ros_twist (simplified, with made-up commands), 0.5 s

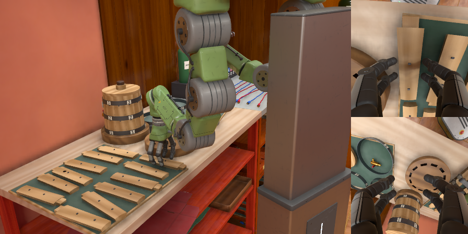R 534 -128 220, 28 5 -96, -70 70 -17, 60, tips 18 -38 147, 18 38 147, -18 38 147, -18 -38 147. L 441 122 31, 0 0 -100, -40 91 0, 52, tips 18 34 147, 18 -34 147, -18 -34 147, -18 34 147. Base. Camera -606 755 643, 78 -53 -34, -57 -82 -5

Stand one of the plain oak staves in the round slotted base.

right_twist: {linear: {x: 0.001, y: 0.002, z: 0.001}, angular: {x: 0.02, y: 0.00, z: -0.02}}
right_gripper: {position: 0.054}
right_thumb: {thumb_x: 0.000, thumb_y: 0.010, thumb_z: 0.000}
right_index: {index_x: 0.000, index_y: -0.010, index_z: 0.000}
right_middle: {middle_x: 0.000, middle_y: -0.010, middle_z: 0.000}
right_ring: {ring_x: 0.000, ring_y: 0.009, ring_z: 0.000}
left_twist: {linear: {x: 0.000, y: 0.001, z: -0.012}, angular: {x: 0.00, y: 0.01, z: 0.00}}
left_gripper: {position: 0.046}
left_thumb: {thumb_x: 0.000, thumb_y: -0.009, thumb_z: 0.000}
left_index: {index_x: 0.000, index_y: 0.009, index_z: 0.000}
left_middle: {middle_x: 0.000, middle_y: 0.009, middle_z: 0.000}
left_ring: {ring_x: 0.000, ring_y: -0.008, ring_z: 0.000}
cmd_vel: {linear: {x: 0.000, y: 0.000}, angular: {z: 0.000}}
